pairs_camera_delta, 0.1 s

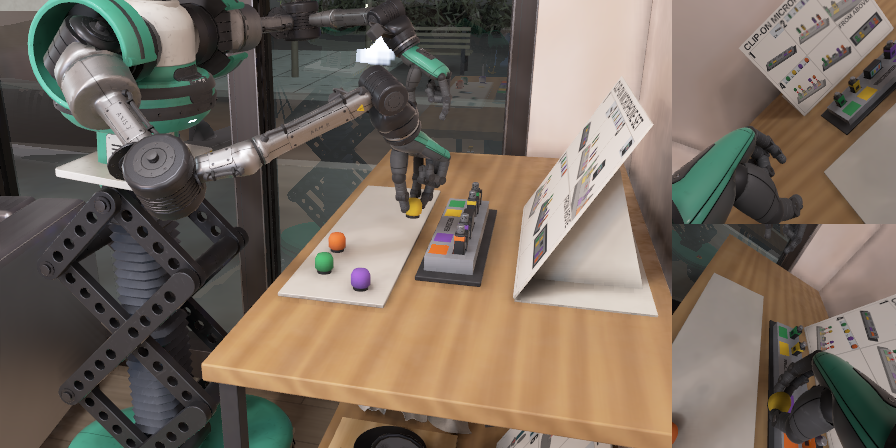R 124 -37 1147, 0 94 34, 66 -26 71, 19, tips 15 29 124, 23 62 126, 7 65 125, -9 40 59, -21 40 53. L 194 -232 1467, 2 94 34, -90 -14 42, 28, tips 15 -17 124, 15 -77 125, 7 -43 74, -10 -40 66, -22 -39 60. Base. Camera 1312, -1 -94 -34

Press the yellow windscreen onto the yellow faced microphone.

R: position x=+43 y=-26 z=+32 rotation rx=+0.5 ry=-0.4 rz=-0.3 grip=-15 thumb thumb_x=+4 thumb_y=+34 thumb_z=-15 index index_x=-3 index_y=-19 index_z=-7 middle middle_x=-1 middle_y=-19 middle_z=-9 ring ring_x=+0 ring_y=+1 ring_z=-1 little little_x=+0 little_y=+0 little_z=-1 | L: position x=+0 y=+0 z=+0 rotation rx=-0.1 ry=+0.0 rz=+0.0 grip=-1 thumb thumb_x=+0 thumb_y=+0 thumb_z=+0 index index_x=+0 index_y=+0 index_z=+0 middle middle_x=+0 middle_y=+0 middle_z=+0 ring ring_x=+0 ring_y=+0 ring_z=+0 little little_x=+0 little_y=+0 little_z=-1
